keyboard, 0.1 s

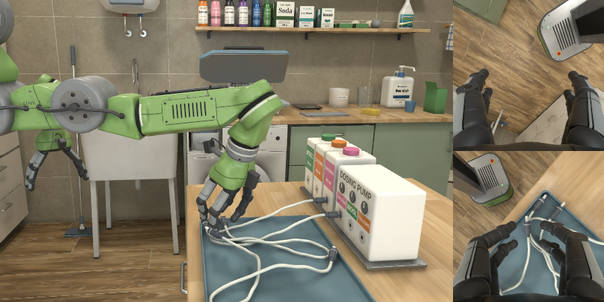R -12 332 734, -26 94 23, 66 0 75, 38, tips 19 -27 147, 18 27 147, -18 27 147, -18 -28 147. L -485 365 1051, 0 100 0, -78 0 -62, 126, tips 18 74 147, 18 -74 147, -18 -74 147, -18 74 147. Base. Camera 400, 0 26 97, 100 -1 0

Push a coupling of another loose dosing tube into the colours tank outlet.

R> d1
